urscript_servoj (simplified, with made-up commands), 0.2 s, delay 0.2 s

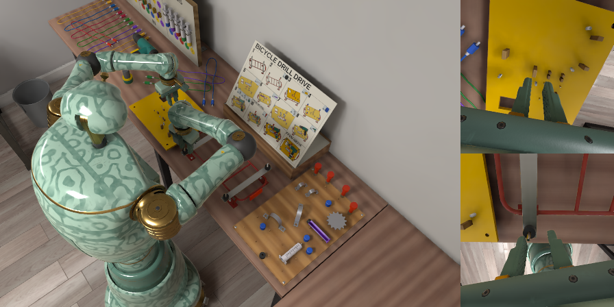R joints 98 3 -105 101 115 -88 115, 361 49 98, 0 1 -100, 14 -99 -1, 32. L joints 77 51 -76 103 115 -112 -8, 472 261 110, 0 0 -100, -100 9 0, 18. Torso joints 363. Base. Camera -129 -698 1349, 39 40 -83, 71 -70 0
right: servoj([1.7148, 0.0591, -1.8377, 1.7699, 2.0138, -1.5400, 2.0140])
right: rq_move(181)
left: servoj([1.3476, 0.8861, -1.3265, 1.7952, 2.0127, -1.9577, -0.1440])
left: rq_move(212)
set_torso([0.363])
set_base([0.000, 0.000, 0.0000])

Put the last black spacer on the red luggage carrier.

right: servoj([1.7149, 0.0645, -1.8390, 1.7767, 2.0113, -1.5390, 2.0151])
right: rq_move(174)
left: servoj([1.3484, 0.8852, -1.3272, 1.7957, 2.0129, -1.9584, -0.1424])
